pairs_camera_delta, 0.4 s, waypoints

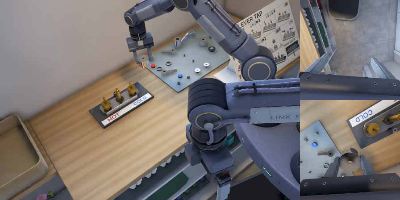R -29 -186 1343, 14 69 71, -96 26 -6, 51. L 130 161 652, 14 69 71, 35 63 -69, 110. Base. Camera 974, -14 -69 -71

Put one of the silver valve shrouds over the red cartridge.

R: position x=-110 y=+73 z=-65 rotation rx=-2.1 ry=-9.3 rz=-9.7 grip=-8 | L: position x=+0 y=+0 z=+0 rotation rx=+0.0 ry=+0.0 rz=+0.0 | base forward=+0 left=+0 turn_left=+0.0
